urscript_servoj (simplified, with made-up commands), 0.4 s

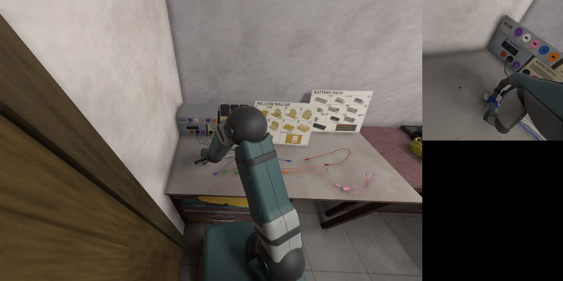R joints -25 39 120 -17 16, 524 248 11, -4 17 -98, 98 22 0, 1, tips 18 37 105, 20 62 107, 6 44 64. Torso joints 625. Base. Camera 19 176 757, 68 3 -74, 4 -100 0
servoj([-0.4442, 0.6743, 2.0990, -0.2985, 0.2841])
rq_move(253)
set_thumb([0.018, 0.037, 0.105])
set_index([0.020, 0.062, 0.107])
set_middle([0.006, 0.044, 0.064])
set_torso([0.625])
set_base([0.000, 0.000, 0.0000])

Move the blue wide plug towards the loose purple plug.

servoj([-0.4664, 0.6863, 2.1416, -0.3461, 0.2855])
rq_move(255)
set_thumb([0.020, 0.053, 0.096])
set_index([0.021, 0.045, 0.098])
set_middle([0.007, 0.045, 0.063])
set_base([0.000, 0.000, -0.0002])
